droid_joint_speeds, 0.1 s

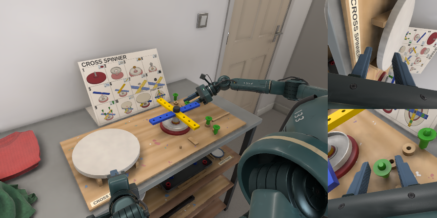R joints 69 36 -78 69 -63 37 -53, 646 -106 51, 42 74 -53, 87 -50 0, 46. L joints -47 49 38 128 -112 30 81, 402 401 68, 88 -21 -44, 42 -10 90, 38. Torso joints 336. Base. Camera 2 531 588, 67 -51 -54, -59 -81 3

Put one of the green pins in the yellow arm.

[-0.03, -0.02, 0.02, -0.04, 0.01, 0.00, -0.05, 0.95, 0.00, 0.00, 0.00, 0.00, 0.00, 0.00, 0.00, 0.65, 0.000, 0.000, 0.000, 0.00]
